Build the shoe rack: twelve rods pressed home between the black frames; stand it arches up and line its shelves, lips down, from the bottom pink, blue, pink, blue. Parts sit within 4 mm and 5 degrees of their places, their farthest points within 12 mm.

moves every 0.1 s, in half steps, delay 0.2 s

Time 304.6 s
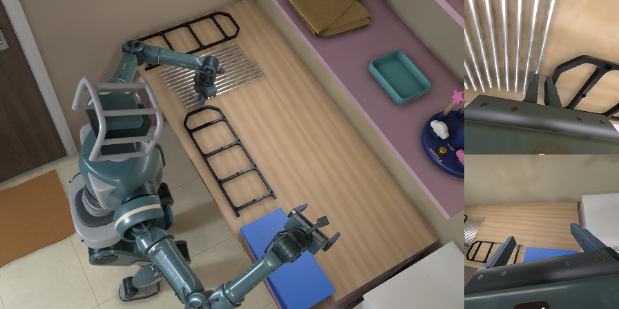C560 R584822382559557557570500429110e502840323 L495928556485598491548500412013e428871569

L498518501
L500510500
hold
hold
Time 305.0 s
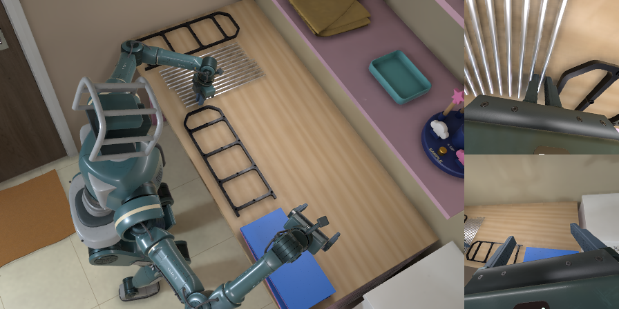C560 R584822381559557557570500429110e502840323 L494931556485598491548500412013e428871569

L500504500500500500487
hold
hold
L503504497500502500500
L503502497
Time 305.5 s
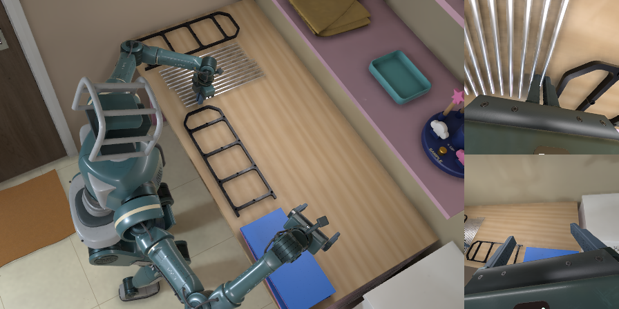C560 R584822382559557557570500429110e502840323 L494931557485598492548500413007e427871569

L501498496
L503488497
L506470493499502498500
L517456484496506493500
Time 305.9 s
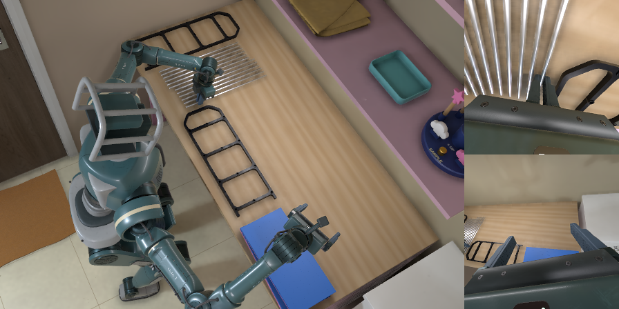C560 R584822382559557557570500429110e502840323 L494931556485598492548500412007e428871569

L534460463490516483500
L556470442486526474500
L571474421482534467500
L583470409479538462500
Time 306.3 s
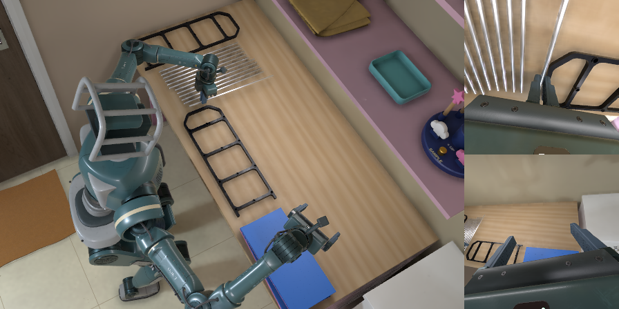C560 R584822382559557557570500429110e502840323 L499923551492599488540492409007e429870569

L586468404476540457500
L586466402476540457500
L586464402476540457500
L587462400476542457500
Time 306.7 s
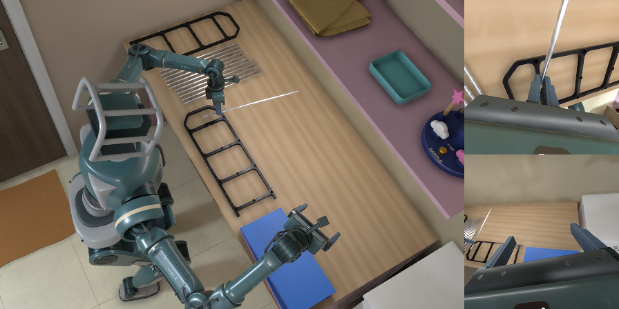C560 R584822382559557557570500429110e502840323 L519916529516594469503468405007e437875566

L584464402476542457500
L579466400476540457500
L567470397476540457500
L552474393476540457500
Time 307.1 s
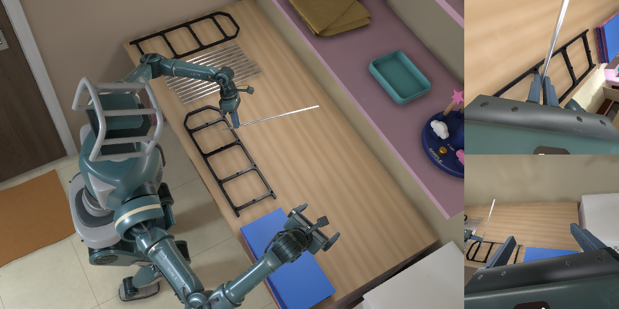C560 R584822382559557557570500429110e502840323 L536909508530578445464457418007e449882559

L534480391476540457500
L514486388476542457500
L494494383476542457500
L475502378477540459500
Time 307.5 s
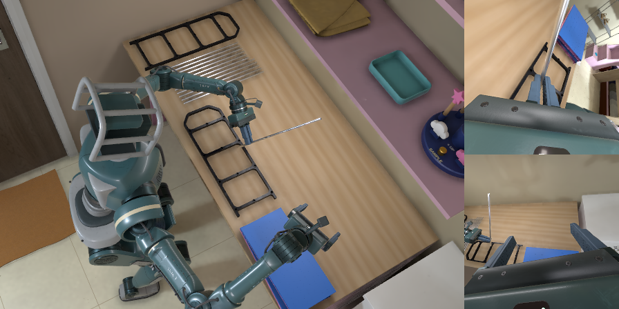C560 R584822382559557557570500429110e502840323 L544905488532559426433459438007e456888553

L456508378477540459500
L445512381477538461500
L445514391480536464500
L446514402482532467500
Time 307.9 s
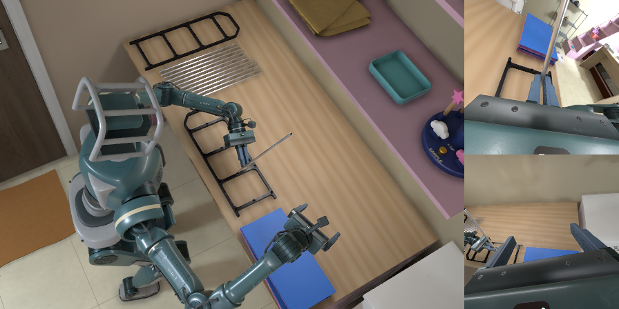C560 R584822382559557557570500429110e502840323 L536905460520534408407478471007e457902539

L454510418485528471500
L462510437489522479500
L475506459493514486500
L486506474496508493500
